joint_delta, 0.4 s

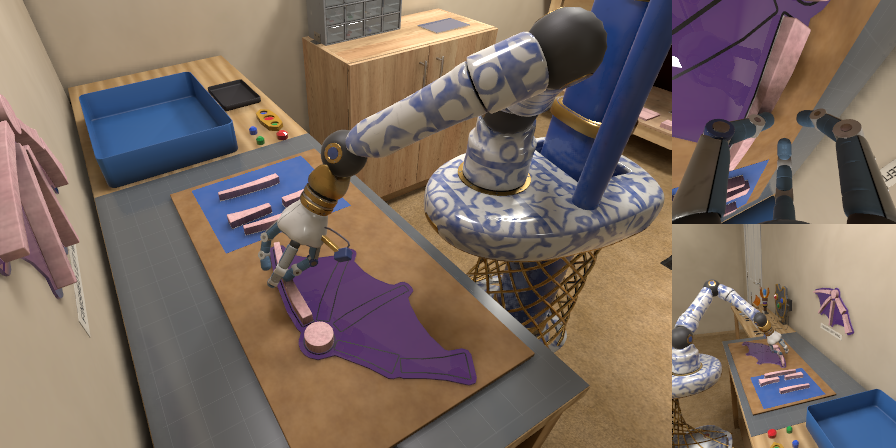R joints -67 50 -66 115 93 34 -59, 591 138 56, 55 6 -84, 83 4 55, 32, tips 0 -21 146, 22 13 147, -21 13 146. Torso joints 466. Camera 631 689 624, -20 -73 -65, -95 30 -4

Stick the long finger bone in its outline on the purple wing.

R494464468494425524510505t500493503i500500500m500500500
